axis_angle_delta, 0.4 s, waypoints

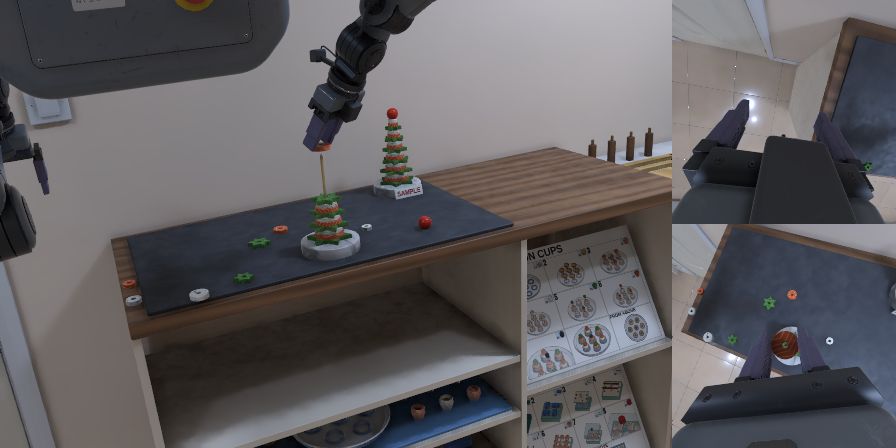R 372 -331 236, 49 29 -82, 50 -87 0, 37. L 511 227 210, 29 0 -96, 0 -100 0, 94. Base. Camera -824 73 513, 89 -31 -34, -36 -93 -10

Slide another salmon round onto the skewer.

right position: 0.0 0.1 -3.7; gripper: 3.4
base: 0.0 0.0 0.0
